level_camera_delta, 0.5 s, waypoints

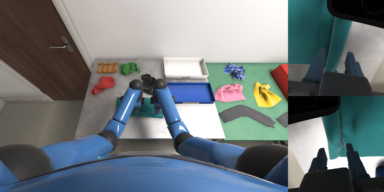R 85 799 350, 0 97 -23, 2 23 97, 40. L -44 805 354, -1 98 -21, -3 -21 -98, 40. Base. Head 0 60. Camera 865, 0 87 50, 100 0 0

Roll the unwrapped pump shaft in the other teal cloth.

R524489489512500499499 L505496500524516497509 B500500500
